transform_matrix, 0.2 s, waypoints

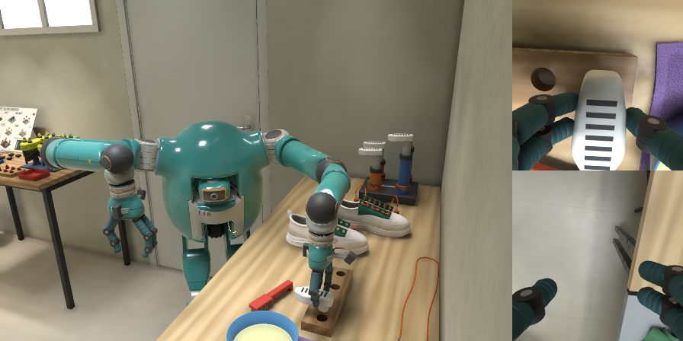R 541 -238 205, 0 1 -100, 39 92 1, 64, tips 0 -41 146, 12 40 147, -12 40 147. L 661 209 87, 0 -1 -100, 83 -55 0, 34, tips 0 28 145, 12 -22 146, -12 -25 146. Base. Camera 1484 -70 710, -93 15 -32, 17 99 -3
right matrix: -0.922 0.386 0.000 0.541 0.386 0.922 0.010 -0.238 0.004 0.009 -1.000 0.205; gripper: 0.064; thumb: 0.000 -0.041 0.146; index: 0.012 0.040 0.147; middle: -0.012 0.040 0.147
left matrix: 0.551 0.835 -0.004 0.661 0.835 -0.551 -0.008 0.209 -0.009 0.001 -1.000 0.087; gripper: 0.034; thumb: 0.000 0.028 0.145; index: 0.012 -0.022 0.146; middle: -0.012 -0.025 0.146
base: 0.000 0.000 0.000

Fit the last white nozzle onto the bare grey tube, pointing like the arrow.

right matrix: -0.922 0.386 0.000 0.541 0.386 0.922 0.010 -0.237 0.004 0.009 -1.000 0.205; gripper: 0.065
left matrix: 0.545 0.838 -0.004 0.599 0.838 -0.545 -0.007 0.271 -0.008 0.000 -1.000 0.123; gripper: 0.020; thumb: 0.000 0.016 0.142; index: 0.012 -0.013 0.143; middle: -0.012 -0.015 0.143
